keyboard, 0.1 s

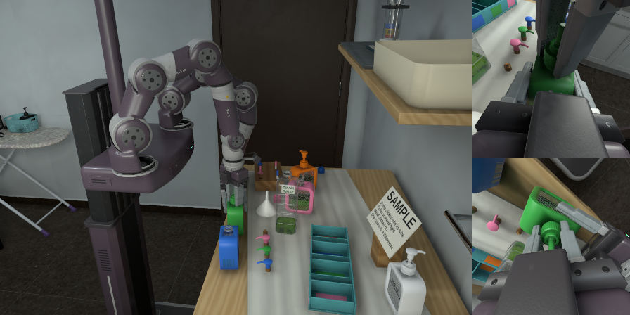R -22 617 1070, 0 100 0, -64 0 77, 31. L -21 654 1079, 6 35 -93, -100 2 -6, 58. Base. Camera 742, -1 40 92, 100 3 0

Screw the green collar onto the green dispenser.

R> z15 L> z18
